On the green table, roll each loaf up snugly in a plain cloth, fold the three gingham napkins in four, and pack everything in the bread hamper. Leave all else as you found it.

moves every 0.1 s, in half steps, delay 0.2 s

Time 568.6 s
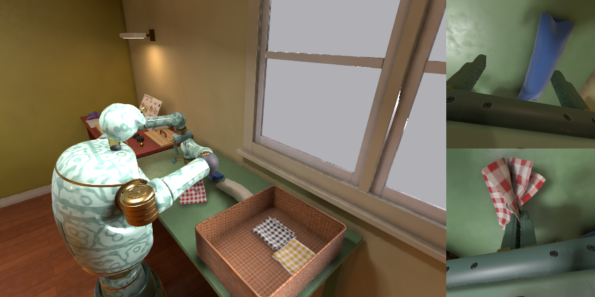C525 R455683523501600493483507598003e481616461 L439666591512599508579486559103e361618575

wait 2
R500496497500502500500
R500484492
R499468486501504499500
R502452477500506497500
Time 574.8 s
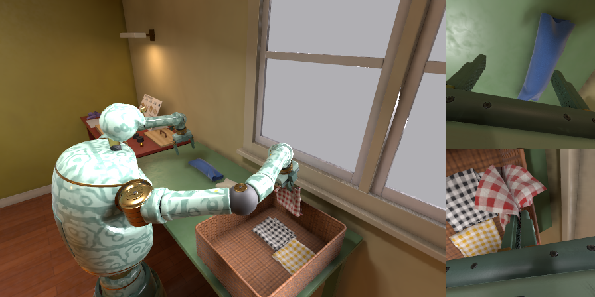C525 R570650466535590526572457553003e510609392 L439666591512599508580486559103e361618575

hold
hold
hold
hold
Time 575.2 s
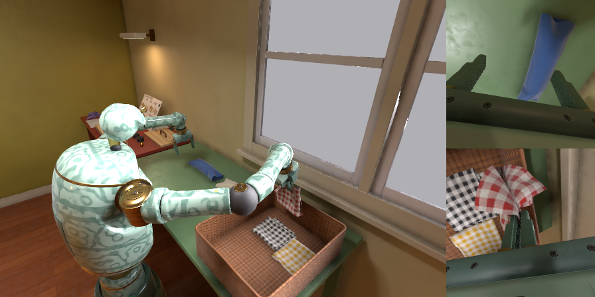C525 R570650466535590526572457553003e510609392 L439666591512599508580486559103e361618575

hold
hold
hold
hold
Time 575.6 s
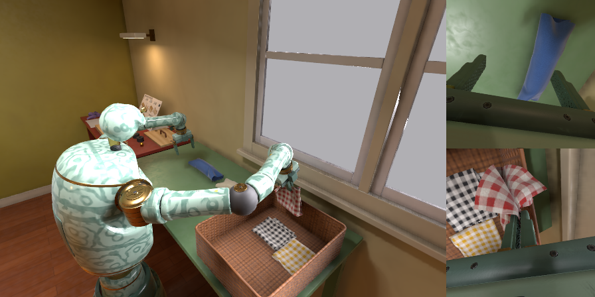C525 R570650466535590526572457553003e510609392 L439666591512599508580486559103e361618575

hold
R501508499
R504520498
R506528497501500499500
R507532495503500497500
R504534496503500497500
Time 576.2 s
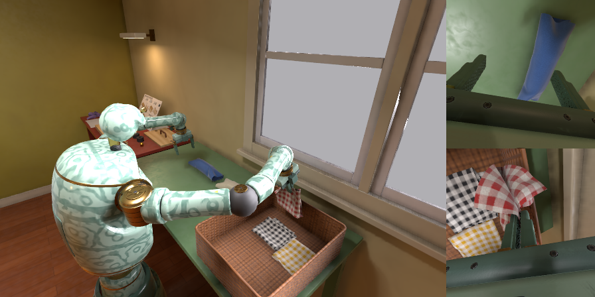C525 R571653466535590526572456553003e511610392 L439666591512599508580486559103e361618575

R501536496503500497500
R501536496
R501536496501500496500
R496534496
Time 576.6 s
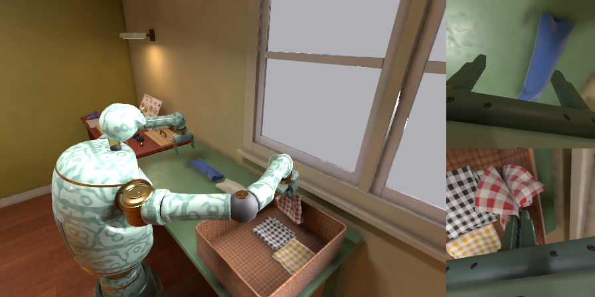C525 R572661465537589528572454553003e511614390 L439666591512599508580486559103e361618575

R490532493503500497500
R487530491504500496500
R482528487504500496500
R477524487504500496500
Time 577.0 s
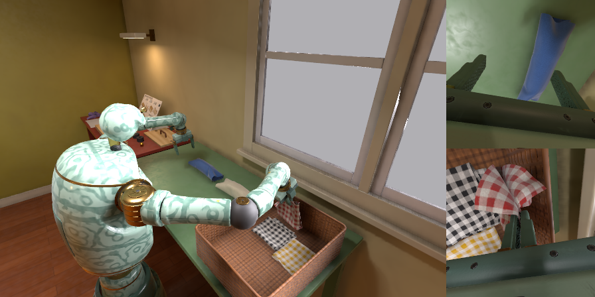C525 R571668464539588528570452552003e511618388 L439666591512599508580486559103e361618575

R474522484505500494500
R472518486505500494500
R471518484504500496500
R470516486504500496500
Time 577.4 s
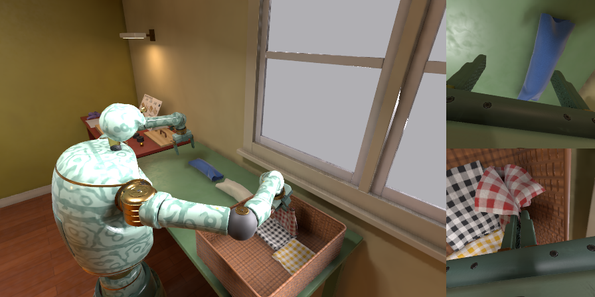C525 R566674461543585531568447550003e509621381 L439666591512599508580486559103e361618575

R470518486504500496500
R470516486504500496500
R470516486504500496500
R470516486504500496500
